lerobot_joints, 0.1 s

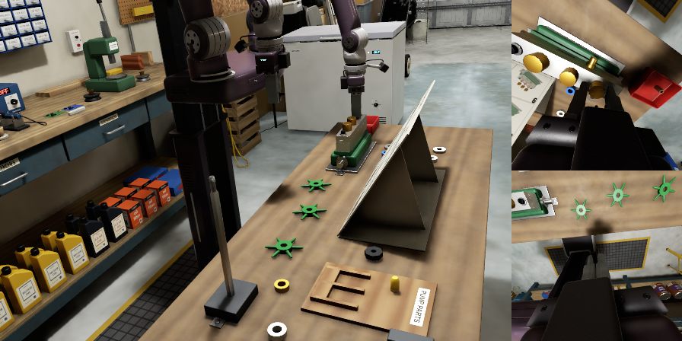R joints 16 -14 38 125 0 32 -20, 279 -250 1078, 0 0 -100, 8 -100 0, 5. L joints -16 28 37 96 0 19 -147, 401 93 937, 0 0 -100, -29 96 0, 36. Torso joints 804. Base. Camera 772 -1285 1385, -44 80 -40, 89 44 -11
{"right_j1.pos": 15.5, "right_j2.pos": -14.5, "right_j3.pos": 37.6, "right_j4.pos": 125.0, "right_j5.pos": 0.1, "right_j6.pos": 32.0, "right_j7.pos": -20.1, "right_grip.pos": 6, "left_j1.pos": -15.7, "left_j2.pos": 27.6, "left_j3.pos": 36.9, "left_j4.pos": 96.4, "left_j5.pos": 0.1, "left_j6.pos": 19.1, "left_j7.pos": -147.3, "left_grip.pos": 38, "t1.pos": 804.2, "forward.pos": 0.0, "left.pos": 0.0, "turn_left.pos": 0.0}

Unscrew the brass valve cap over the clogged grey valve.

{"right_j1.pos": 15.5, "right_j2.pos": -14.4, "right_j3.pos": 37.6, "right_j4.pos": 125.0, "right_j5.pos": 0.1, "right_j6.pos": 32.0, "right_j7.pos": -20.1, "right_grip.pos": 0, "left_j1.pos": -15.6, "left_j2.pos": 27.7, "left_j3.pos": 36.9, "left_j4.pos": 96.3, "left_j5.pos": 0.1, "left_j6.pos": 19.3, "left_j7.pos": -145.2, "left_grip.pos": 0, "t1.pos": 804.2, "forward.pos": 0.0, "left.pos": 0.2, "turn_left.pos": 0.0}
